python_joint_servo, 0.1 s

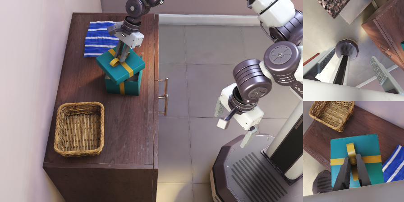R joints -28 120 -8 88 -18 23 -77, 530 -561 947, 49 13 -86, 25 -97 0, 17. L joints 154 -7 -134 95 -27 58 -159, 444 -44 1130, 0 0 -100, 0 -100 0, 104. Torso joints 674. Camera 883 216 1975, -30 -45 -84, -84 54 1
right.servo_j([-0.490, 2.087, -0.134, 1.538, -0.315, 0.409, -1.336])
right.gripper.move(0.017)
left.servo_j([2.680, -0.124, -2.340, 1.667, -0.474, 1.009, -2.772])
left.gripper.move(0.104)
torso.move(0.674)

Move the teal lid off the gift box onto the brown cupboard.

right.servo_j([-0.390, 2.082, -0.191, 1.566, -0.366, 0.383, -1.287])
right.gripper.move(0.011)
